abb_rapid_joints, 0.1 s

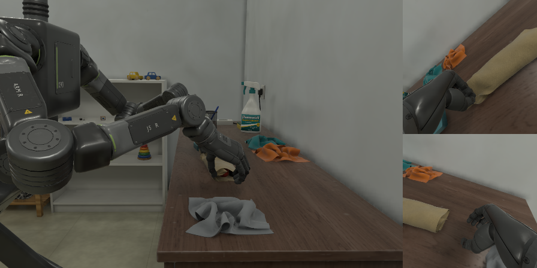R joints 42 43 -44 104 46 -60 53, 530 -155 853, 0 42 -91, 100 -1 0, 40, tips 15 20 124, 21 75 126, 4 75 125, -13 75 122, -27 77 109. L joints 35 34 -39 112 23 -86 44, 495 177 837, 1 -1 -100, -100 0 -1, 0, tips 14 -40 124, 20 -47 125, 4 -50 125, -12 -47 122, -28 -49 109. Torso joints 276. Base. Camera 429 -964 1108, 5 98 -18, 100 -4 1
T_ROB_R: MoveAbsJ [42.2,43.3,-44.5,103.9,46.4,-59.9,53.1], vmax, fine, tool0;
T_ROB_R: g_MoveTo 39.9;
T_ROB_R: Set_thumb [15.1,19.7,124.4];
T_ROB_R: Set_index [20.9,74.6,125.6];
T_ROB_R: Set_middle [4.2,74.6,125.0];
T_ROB_R: Set_ring [-12.9,74.9,121.9];
T_ROB_R: Set_little [-27.3,76.8,109.0];
T_ROB_L: MoveAbsJ [35.5,34.1,-38.5,112.4,22.7,-85.6,43.8], vmax, fine, tool0;
T_ROB_L: g_MoveTo 0.0;
T_ROB_L: Set_thumb [13.8,-40.0,124.1];
T_ROB_L: Set_index [19.5,-47.5,124.6];
T_ROB_L: Set_middle [4.0,-49.6,125.1];
T_ROB_L: Set_ring [-12.5,-47.1,121.9];
T_ROB_L: Set_little [-27.6,-48.6,109.0];
Set_torso [276.1];
Set_base [0.0,0.0,0.0];

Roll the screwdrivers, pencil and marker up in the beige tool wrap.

T_ROB_R: g_MoveTo 39.8;
T_ROB_R: Set_thumb [15.3,19.4,124.5];
T_ROB_R: Set_index [21.0,73.9,125.1];
T_ROB_R: Set_middle [4.2,74.2,125.1];
T_ROB_R: Set_ring [-12.9,74.7,121.8];
T_ROB_R: Set_little [-27.3,76.6,109.0];
T_ROB_L: MoveAbsJ [37.2,33.5,-38.3,112.5,23.8,-87.9,43.4], vmax, fine, tool0;
T_ROB_L: Set_thumb [17.1,-60.0,115.9];
T_ROB_L: Set_index [19.4,-37.2,120.6];
T_ROB_L: Set_middle [4.6,-44.0,122.4];
T_ROB_L: Set_ring [-12.5,-47.6,121.8];
T_ROB_L: Set_little [-27.5,-48.6,109.0];
